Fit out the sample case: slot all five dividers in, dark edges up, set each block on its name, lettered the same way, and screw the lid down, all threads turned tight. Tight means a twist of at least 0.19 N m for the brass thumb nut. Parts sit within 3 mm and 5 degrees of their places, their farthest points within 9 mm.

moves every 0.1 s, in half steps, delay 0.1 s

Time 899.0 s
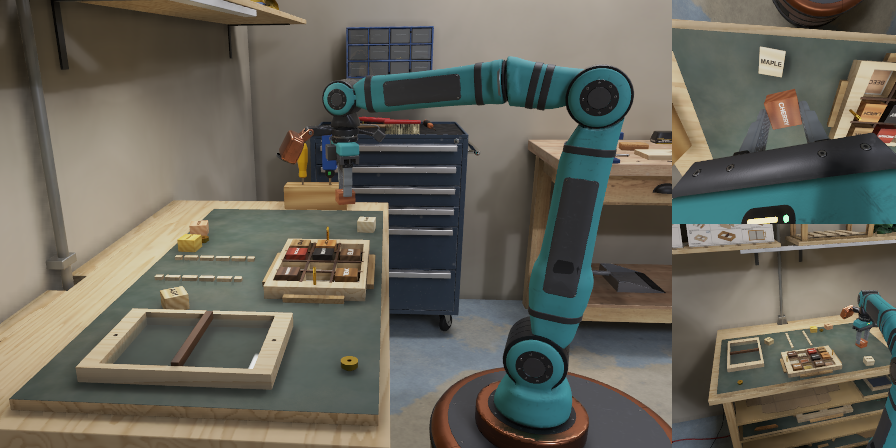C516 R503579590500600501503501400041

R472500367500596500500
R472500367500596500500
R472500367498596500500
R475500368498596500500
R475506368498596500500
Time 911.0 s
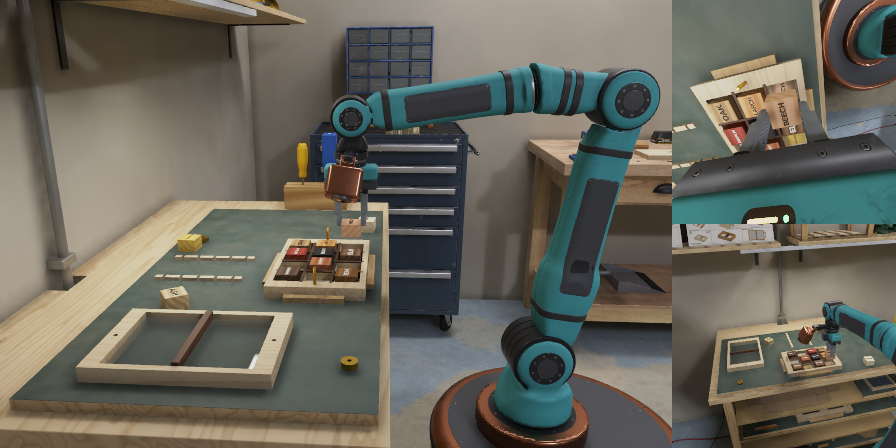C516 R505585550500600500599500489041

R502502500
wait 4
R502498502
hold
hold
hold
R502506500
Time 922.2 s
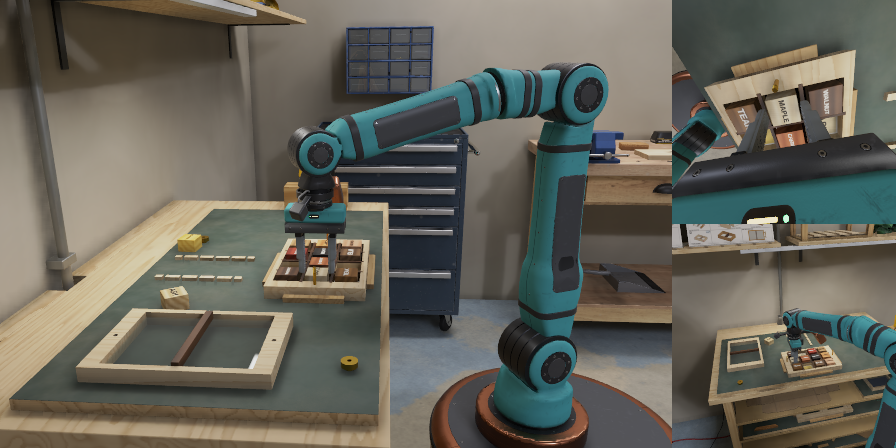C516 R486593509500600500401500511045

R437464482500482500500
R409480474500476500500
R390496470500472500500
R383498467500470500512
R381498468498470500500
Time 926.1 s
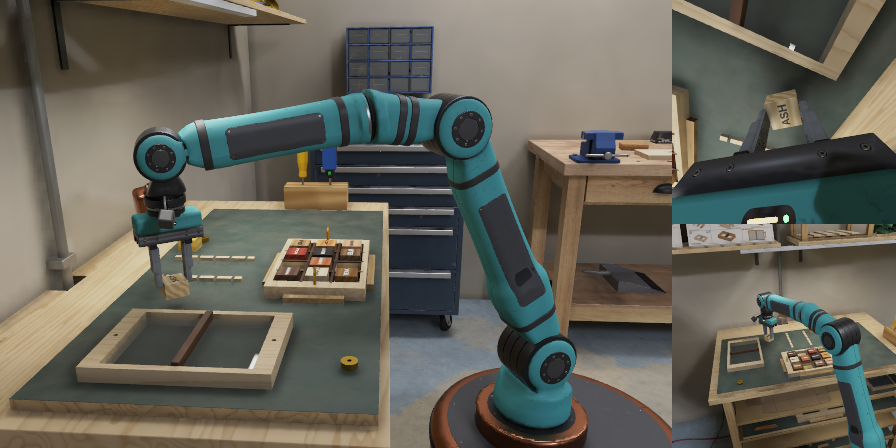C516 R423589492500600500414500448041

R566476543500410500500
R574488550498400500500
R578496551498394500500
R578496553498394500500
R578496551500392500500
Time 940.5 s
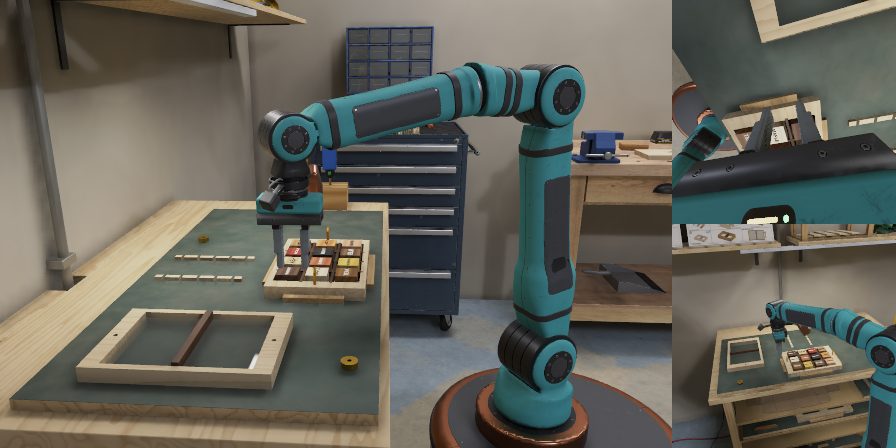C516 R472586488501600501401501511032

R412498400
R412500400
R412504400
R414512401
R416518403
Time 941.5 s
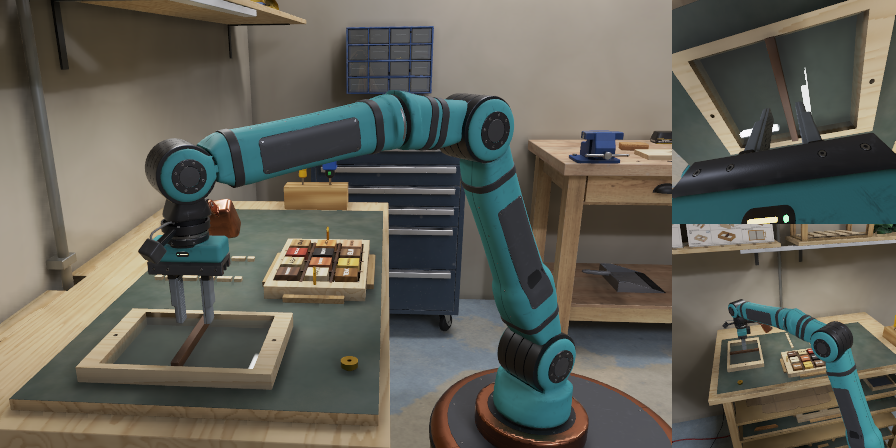C516 R440592451500600501401500512032

hold
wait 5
R503496504
hold
hold
hold
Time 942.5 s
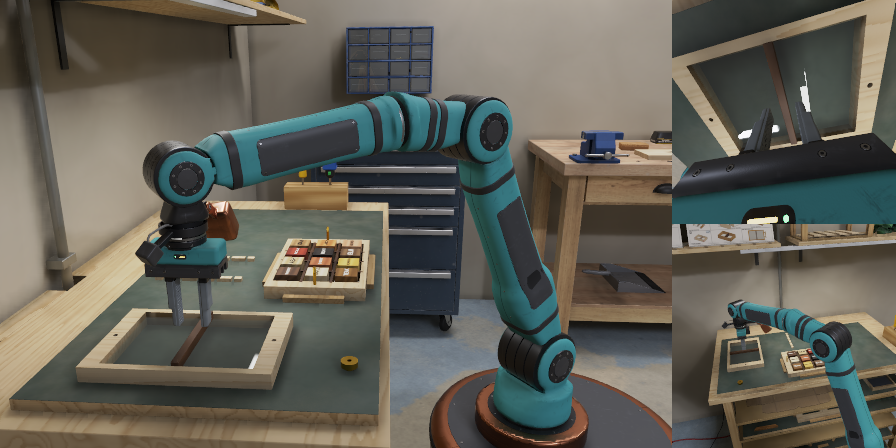C516 R439592451500600500401500512032

R502496502
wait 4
R500508502500498500500
R500520502
R500530502
R502530502
R502522502
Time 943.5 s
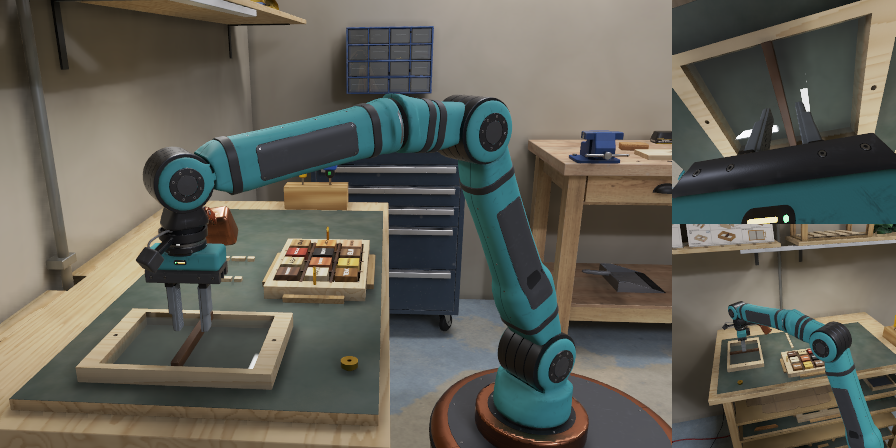C516 R439596451500600500401500511032

R502514502
R502506502
hold
hold
R502496502500500500468
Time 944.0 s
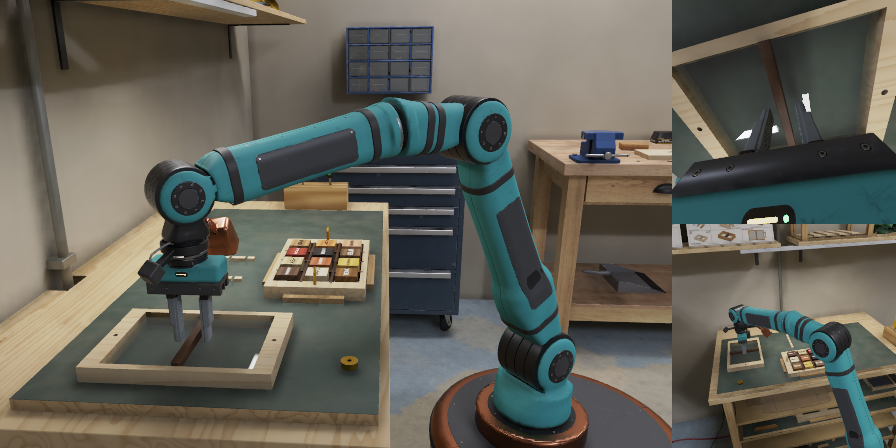C516 R439599451500600500401500511032

hold
hold
hold
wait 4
R502480502
R503460504
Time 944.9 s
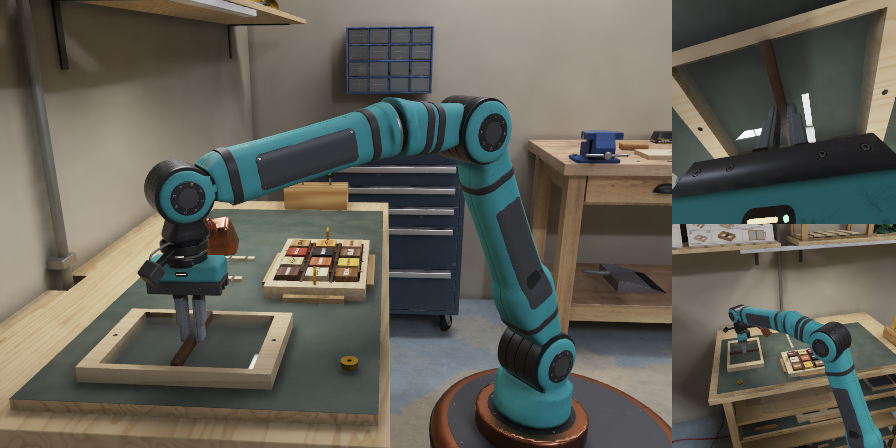C516 R439599451500600500401500511011

R508428509500496500500
R515406521498490500500
R530396547498474500500
R546406574498460500500
R562436600500446500500
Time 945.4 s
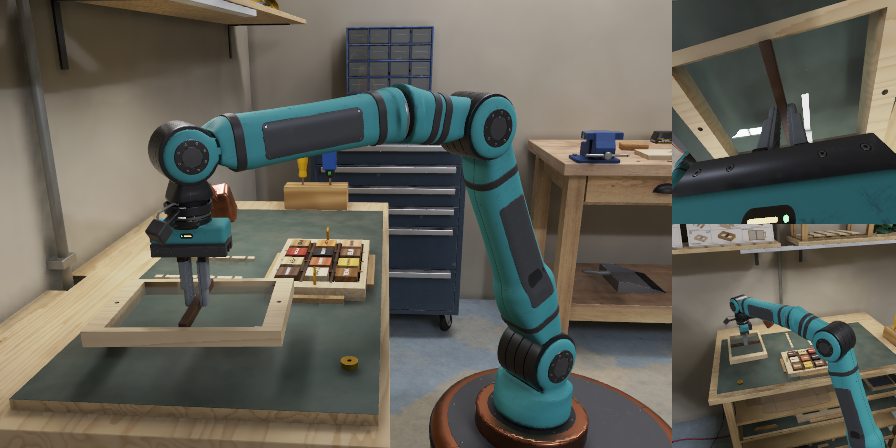C516 R443582457500600500400500497011

R570466612500440502500
R574488617500438502500
R574494617500436500500
R574494617500436500500
R574496617502436500500
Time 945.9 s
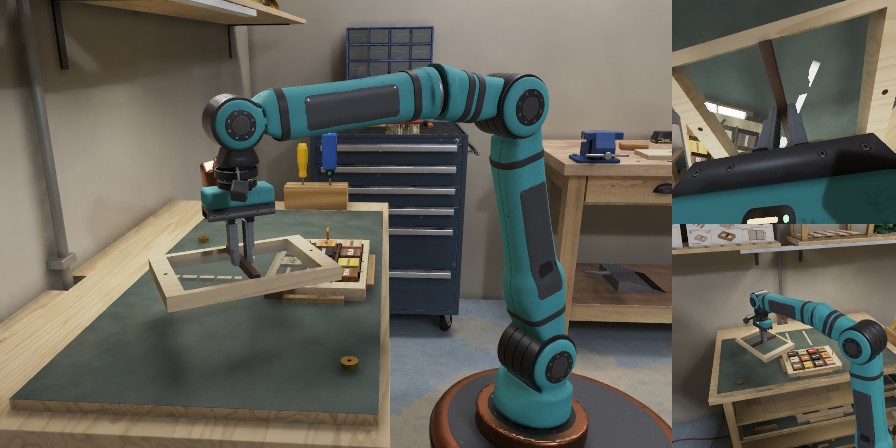C516 R457578480500600499411500455011

R574494619500436502500
R574494619500436500500
R574494619500436500500
R574496617502438500500
R574500617502436502500
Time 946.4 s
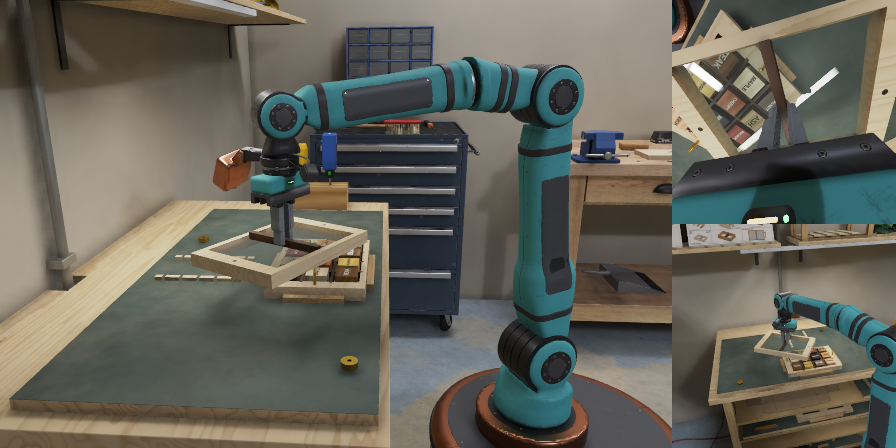C516 R474578508500600500448500415011

R573504615500438502500
R567510605500442500500
R557512588500452500500
R537512560502468500500
R521506534500484500500
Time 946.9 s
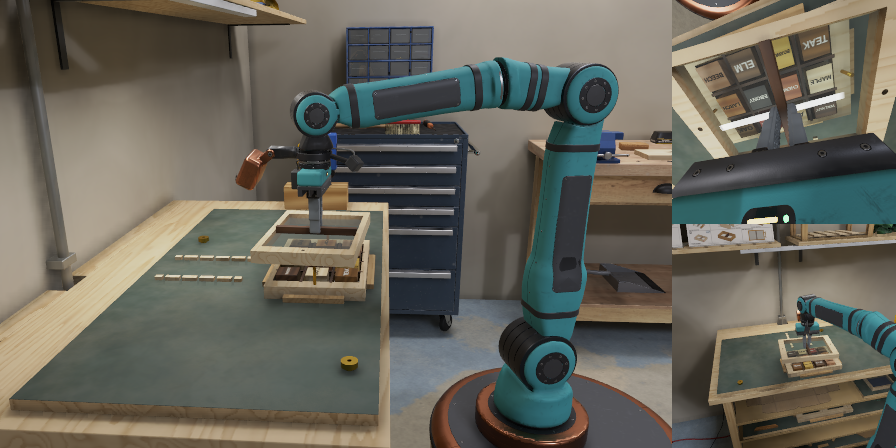C516 R488581529500600500487500401011

R509500512500494500500
hold
hold
R502496500
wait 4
R502496500
hold
hold
R502496500
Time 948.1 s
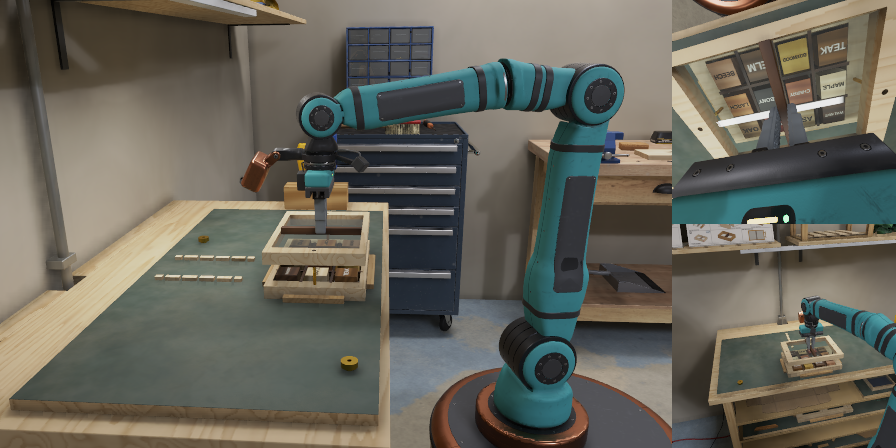C516 R489582531500600500489500401011

R502498500
R502502500
R502504502
R502506502
R502508502
R502508500
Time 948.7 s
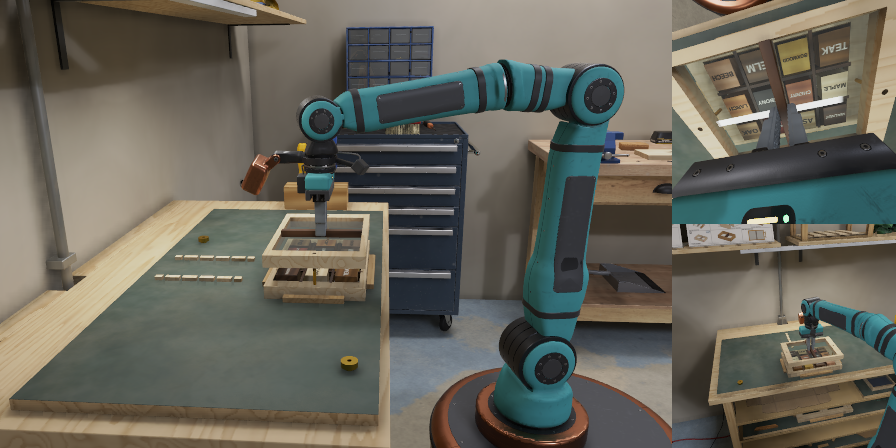C516 R489584531500600500489500401011

R502510500
R502510500
R502510502
R502508502
R502508500
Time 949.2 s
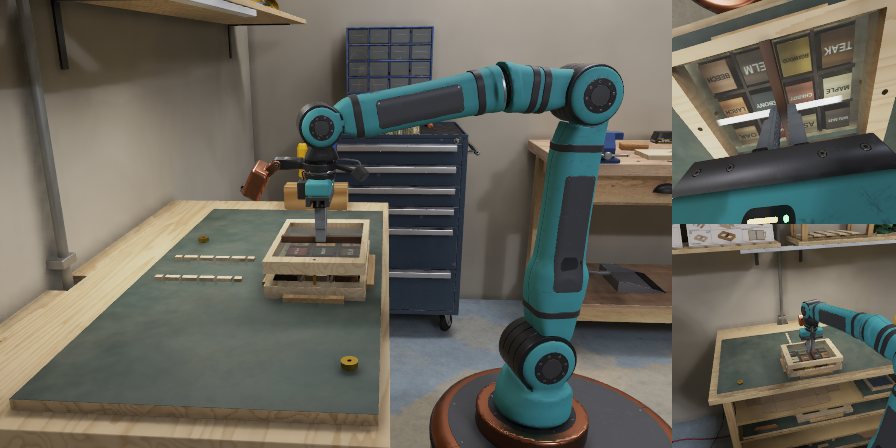C516 R489587531500600500489500401011

R502510500
R502510500
R502510502
R502508502
R502510500
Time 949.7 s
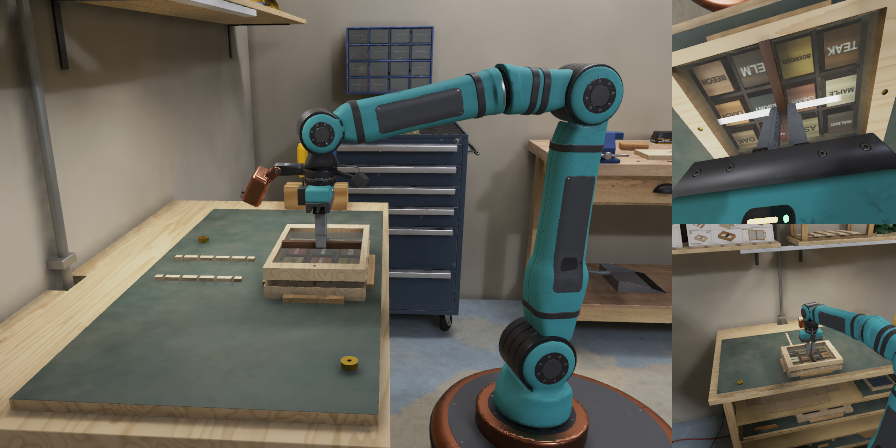C516 R489590531500600500489500401011

R502510500
R502510500
R502506502
R502502502
R502500500
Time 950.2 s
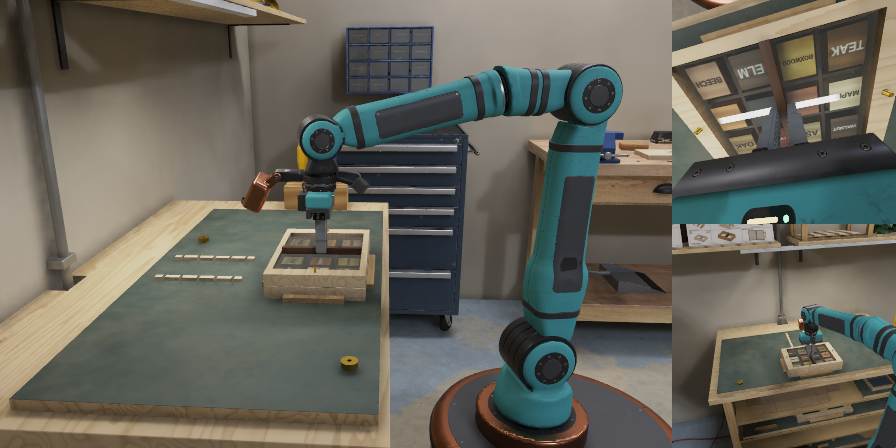C516 R489593531500600500489500401011

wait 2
R502500500500500500514
R502498500
hold
R502492500
R502480502
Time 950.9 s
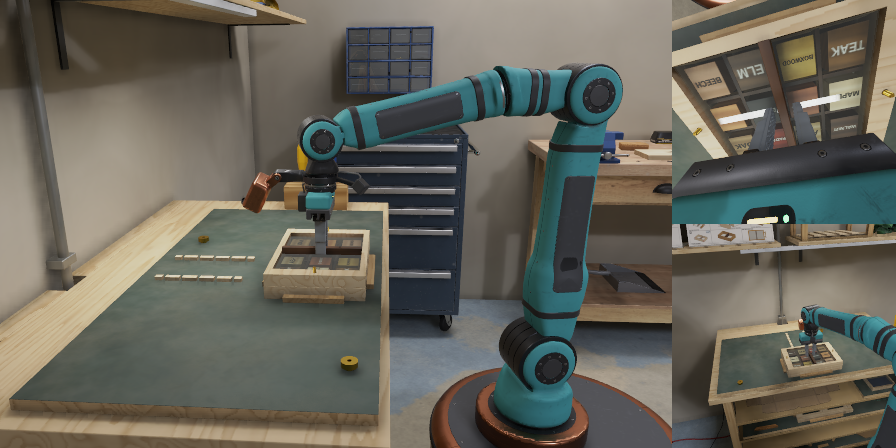C516 R489593531500600500489500401025

R502466498
R503462485500494500500
R505468466500484500500
R508480433500470500500
R513490403500456500500
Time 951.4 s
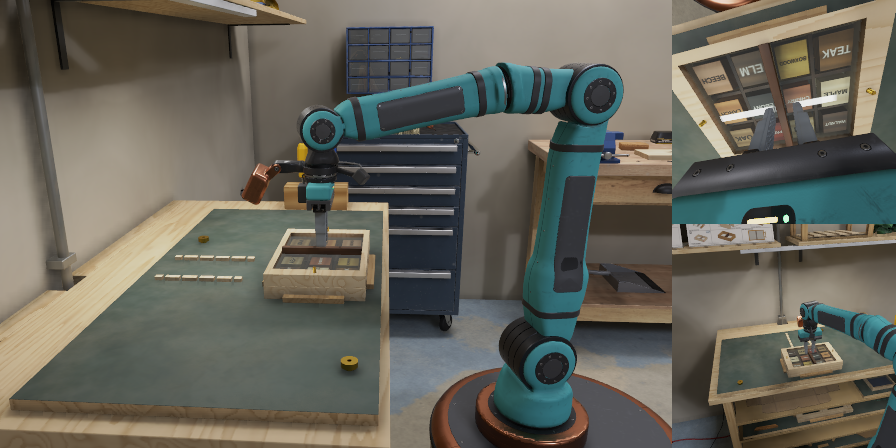C516 R489587528500600500493500400025

R515496378500446500500
R517500368500440500516
R517500364500438500500
R517500364498438498500
R517498364498438498500
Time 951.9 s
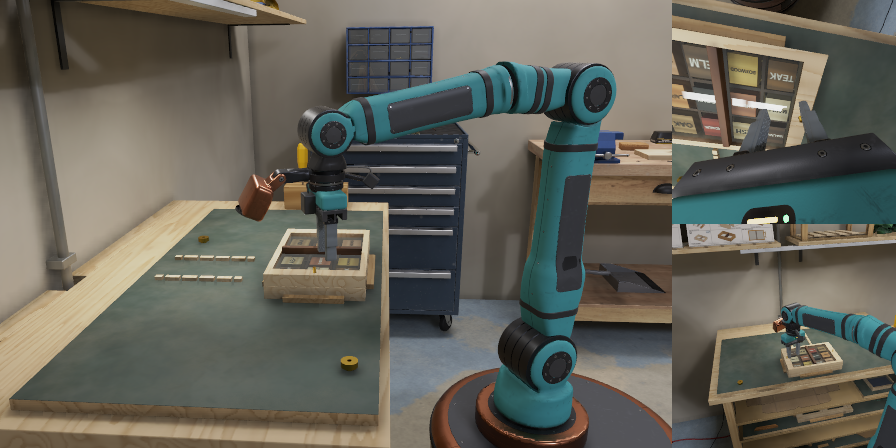C516 R492586500500600501536501407041

R517498364498438498500
R517498364498438500500
R517498364498438500500
R517502364498440498500
R517508364498440498500
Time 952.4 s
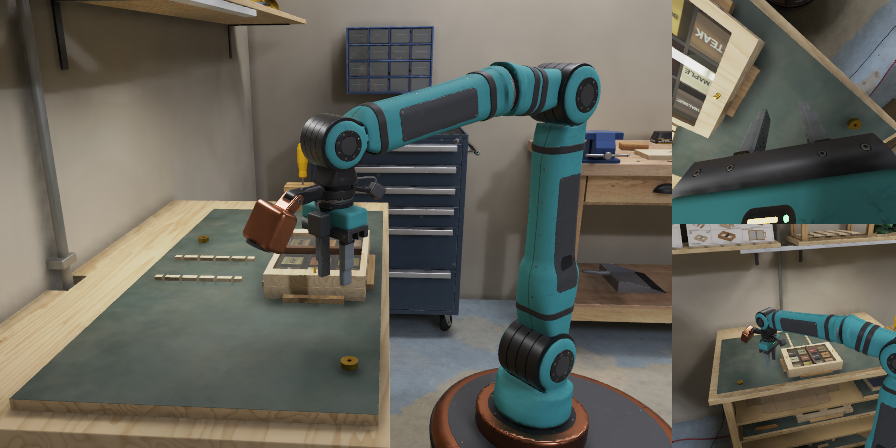C516 R495586471499600501575501433041

R517520364498440498500
R517526366498440500500
R514532381498446500500
R513530403498456500500
R508524439498470498500
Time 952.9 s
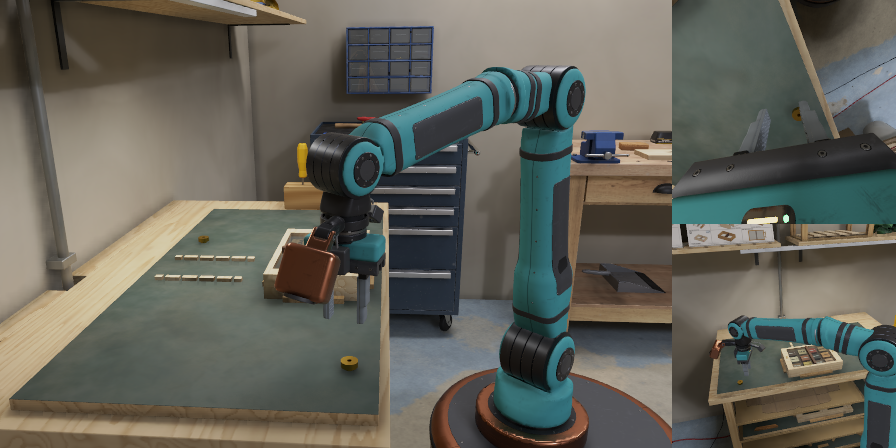C516 R498591442500600501596501471041

R506514468
R502504489
hold
R500498500500500500500
hold
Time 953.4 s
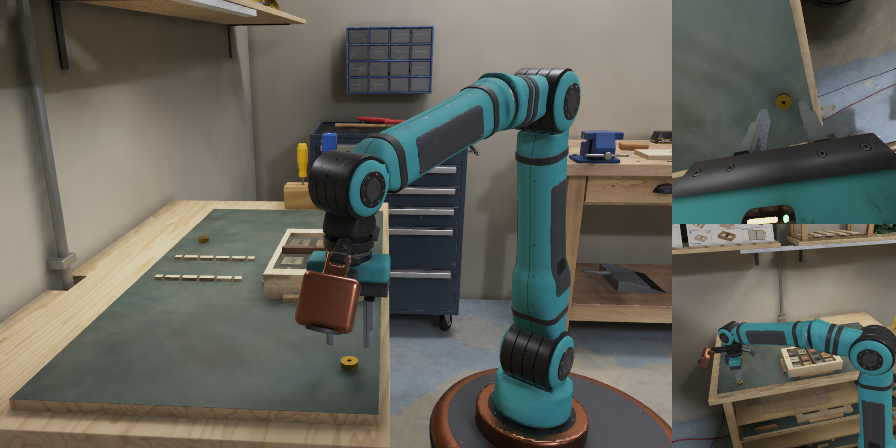C516 R499594436500600500598500481041

R502498502
hold
hold
R503496504
hold
hold
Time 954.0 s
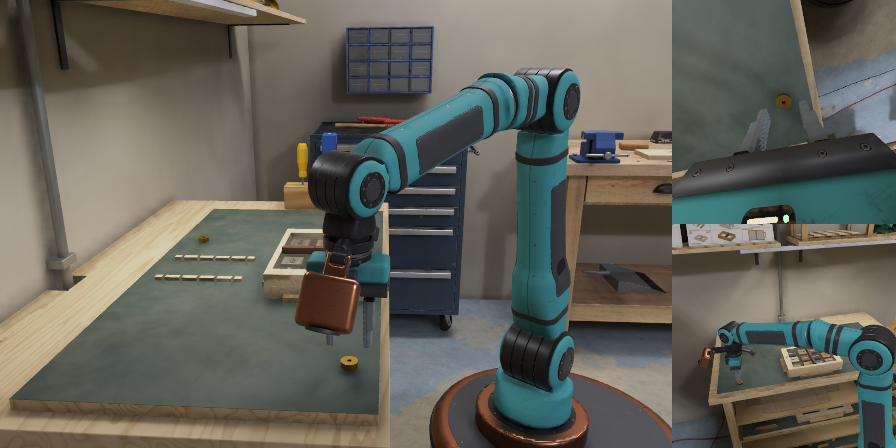C516 R499594436500600500598500481041

R503512504500502500500
R503528504500504500500
R503542504
R502542502
R502534502
